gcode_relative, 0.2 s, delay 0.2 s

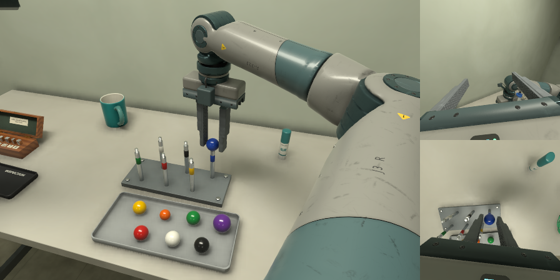R 669 -99 127, 0 0 -100, -21 -98 0, 40. L 616 110 471, 79 -61 -10, -56 -77 29, 128. Camera 120 -243 529, 79 22 -57, 27 -96 1

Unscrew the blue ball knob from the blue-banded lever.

T1 G91 G1 X-0.2 Y-0.7 Z-0.1 A0.1 B-0.4 C-24.0 S39.6
T2 G91 G1 X0.0 Y-0.1 Z0.0
